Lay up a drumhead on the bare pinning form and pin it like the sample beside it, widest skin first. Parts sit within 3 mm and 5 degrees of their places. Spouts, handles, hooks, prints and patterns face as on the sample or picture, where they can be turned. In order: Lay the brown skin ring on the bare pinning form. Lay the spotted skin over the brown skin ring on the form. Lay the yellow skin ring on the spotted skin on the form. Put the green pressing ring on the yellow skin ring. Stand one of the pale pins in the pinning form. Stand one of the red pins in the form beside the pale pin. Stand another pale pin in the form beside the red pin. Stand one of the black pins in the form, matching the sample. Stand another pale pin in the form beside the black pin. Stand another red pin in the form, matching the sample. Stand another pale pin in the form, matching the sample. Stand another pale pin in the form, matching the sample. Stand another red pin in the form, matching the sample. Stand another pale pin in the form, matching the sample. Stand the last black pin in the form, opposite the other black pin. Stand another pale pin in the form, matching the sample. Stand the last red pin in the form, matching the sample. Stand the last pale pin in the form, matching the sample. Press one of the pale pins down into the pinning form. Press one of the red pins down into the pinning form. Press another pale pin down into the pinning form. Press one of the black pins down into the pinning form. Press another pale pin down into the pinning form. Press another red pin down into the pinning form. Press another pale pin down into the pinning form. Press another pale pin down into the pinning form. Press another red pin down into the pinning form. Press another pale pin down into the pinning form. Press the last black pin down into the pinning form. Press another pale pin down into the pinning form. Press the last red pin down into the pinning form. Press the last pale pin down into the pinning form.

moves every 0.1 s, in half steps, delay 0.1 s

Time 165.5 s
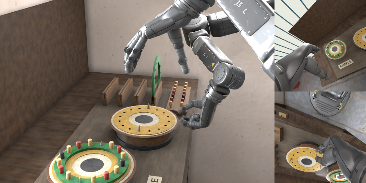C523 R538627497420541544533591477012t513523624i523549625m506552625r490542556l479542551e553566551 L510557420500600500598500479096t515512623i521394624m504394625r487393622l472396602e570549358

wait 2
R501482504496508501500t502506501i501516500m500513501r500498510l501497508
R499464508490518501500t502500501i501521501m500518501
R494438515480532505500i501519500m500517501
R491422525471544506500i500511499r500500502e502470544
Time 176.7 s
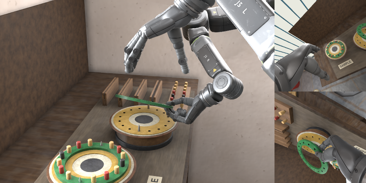C523 R525621502411504545500600492000t522540624i519556626m507551624r490544555l478542551e551560545 L510557420500600500598500479096t515512623i521394624m504394625r487393622l472396602e570549358

R502518500489502510500t496532483i500478490
R502518502
R502516502494500497500t495532483
R500512502492500489500
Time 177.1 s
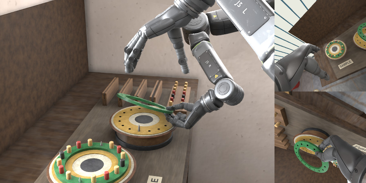C523 R525625502411503546497599487000t522540624i522557626m507553625r490544555l478542551e552563546 L510557420500600500598500479096t515512623i521394624m504394625r487393622l472396602e570549358

R500508502492500483500t494532483
R502506502491502479500
R502506502491502475500
R502506502490502473500
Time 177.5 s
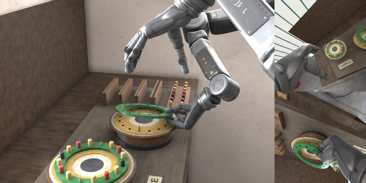C523 R526628502413519546511597481001t519539624i522556626m508555625r490544555l478542551e552562550 L510557420500600500598500479096t515512623i521394624m504394625r487393622l472396602e570549358

R500504502491502475500
R500502502491502477500t499531483i497482491m497485492
R500502502493502481500
R500502502494502485500
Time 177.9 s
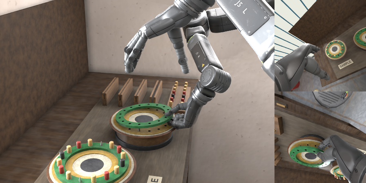C523 R525629502418536545527593474000t515539624i527553625m510554626r490544555l478542551e553561555 L510557420500600500598500479096t515512623i521394624m504394625r487393622l472396602e570549358

R502500502497500490500i492484492m495485491
hold
Rt505533483m495483490
Rt509533484i500482492m495483490
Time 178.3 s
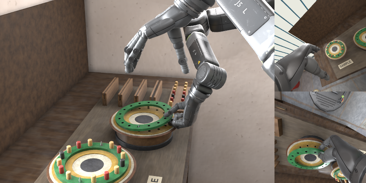C523 R526629502420540545531591473001t508538623i518554625m508555626r490544555l478542551e553561556 L510557420500600500598500479096t515512623i521394624m504394625r487393622l472396602e570549358

hold
R500502500t505515494i501490496m500499500l501500500
Rt497485500i495501500
Rt497486499
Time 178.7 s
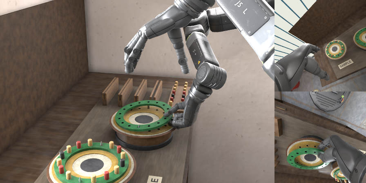C523 R526629502420540545531591473003t509536623i521554625m508555627r490544555l479542551e553561556 L510557420500600500598500479096t515512623i521394624m504394625r487393622l472396602e570549358

Rt497486499
Rt498486499i499501500m500501500
Rt500495500
Rt501500501
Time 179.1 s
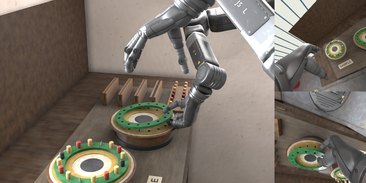C523 R526630502420540545531591473018t506519622i518552625m507553626r490544555l479542551e553561556 L510557420500600500598500479096t515512623i521394624m504394625r487393622l472396602e570549358

Rt502504501
Rt502503501
hold
hold
R504498499
